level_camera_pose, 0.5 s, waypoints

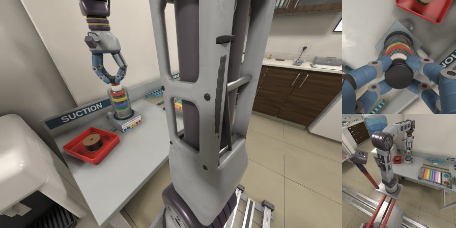R -221 137 442, -1 100 1, -100 -1 -7, 17, tips 19 -16 146, 18 17 146, -18 17 146, -18 -17 146. Base. Camera 358, 0 57 82, 100 0 0
R445534361499600501400499493017t500500500i500500500m500500500r500500500 B500500500

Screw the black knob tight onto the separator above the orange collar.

R445534361499600501459499591003t499512495i500484494m500484494r500515494
